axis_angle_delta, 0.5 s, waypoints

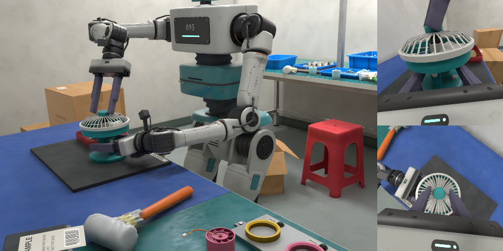R 542 23 175, 43 23 -87, 47 -88 -1, 56. L 542 17 61, 24 -96 -17, -97 -24 1, 86. Base. Camera 1099 1180 463, -59 -76 -27, -78 62 -5

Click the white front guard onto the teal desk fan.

right position: -0.8 -0.4 4.2; rotation: -0.99 0.06 0.10 0.8; gripper: 7.0
left position: -0.8 3.6 0.8; rotation: 0.74 0.02 0.67 0.8; gripper: 8.8
base: 0.0 0.0 0.0
